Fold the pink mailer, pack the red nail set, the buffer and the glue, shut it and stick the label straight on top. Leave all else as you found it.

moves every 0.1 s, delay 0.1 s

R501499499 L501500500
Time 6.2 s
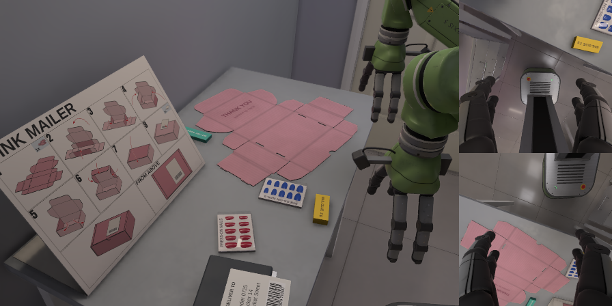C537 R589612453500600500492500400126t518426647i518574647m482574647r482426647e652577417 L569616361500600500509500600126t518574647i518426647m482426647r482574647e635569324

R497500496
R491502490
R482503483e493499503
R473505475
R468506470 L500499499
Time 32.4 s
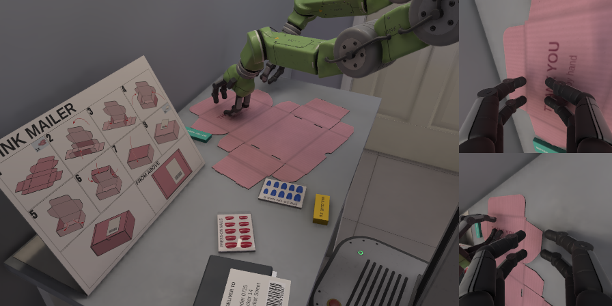C537 R531637540450583473549552570030t518477647i518523647m482519646r482477647e615557508 L499644507463586535563550441030t518523646i518477647m482477647r482524647e567569427

Lt501512502r500503501
Lt501511502
Rm500501500
hold
R499501498502501500500 L503510498
R497503496504501499500 L503511498t501511503r500503501
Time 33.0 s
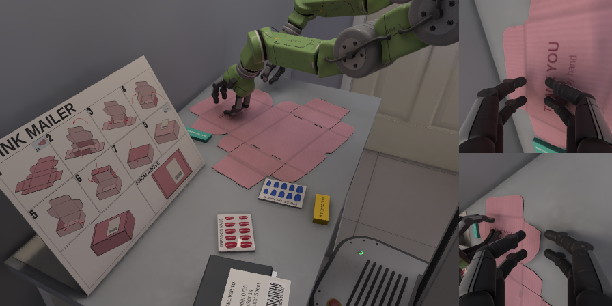C537 R530638540450583475550551570030t518477647i518523647m482523646r482477647e615557508 L499644507463586534563550441029t519522646i518477647m482477647r482523647e567569427

R494506493505501498500 L503513498
R492508491507501497500 L503514499
R493508492506501497500
R495505495504501498500 L502513498
R497503498 Lr500506502
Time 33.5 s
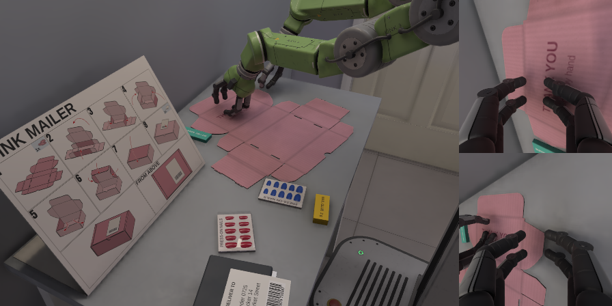C537 R527641536454587484553542574030t518477647i518523647m482523646r482477647e614558504 L499645507464586535563550441028t519520646i518477647m482477647r482521646e567569428

R499502500501500500500
Lt501514504r500507502
hold
R499500500
Lr500508503
R499501501 Lt500515504
R498502501
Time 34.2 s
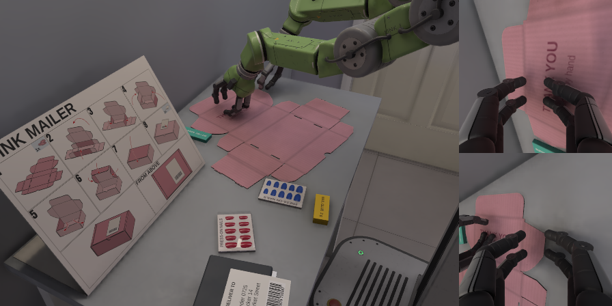C537 R527641536454587485553541574030t518477647i518523647m482523646r482477647e614558504 L499645507464586535563550441028t519521646i518477647m482477647r482521646e567569428

Lr500509502
hold
hold
R499504500 Lr500509502
R498509499501501499500 Lt500515503
R497510497 Lr500510502
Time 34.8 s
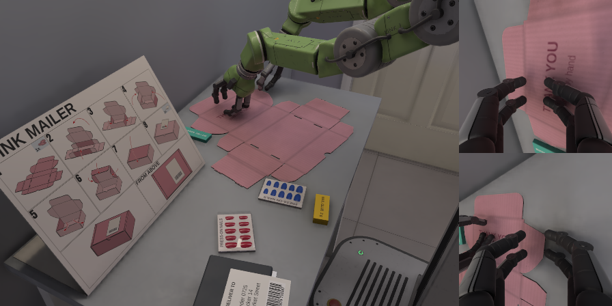C537 R526643536454588485554540574030t518477647i518523647m482523646r482477647e613559504 L499644507464586535563550441028t518521646i518477647m482477647r482522646e567569428

R496508496
R495505495
R495504493
R495504494m500501502
R496504495499500500500 Lt501515504r500510503
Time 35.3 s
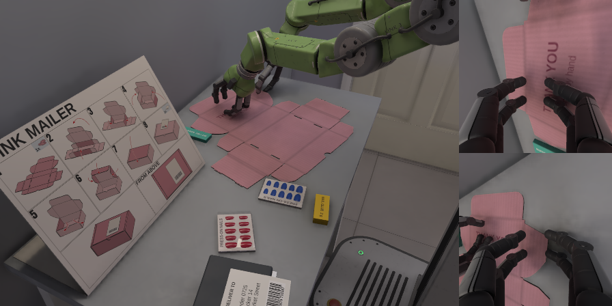C537 R525644535455588486554539574030t518477647i518523647m482525645r482477647e611559504 L499644508463586535563551441029t518522646i518477647m482477647r482522646e567569428

R497503497494498503500
R497502498488497506500m500496502
R497501498484497508500
R497499498483497508500m500493501e495504518 Lr500510502e501501500
R495498496486497507500m500490500
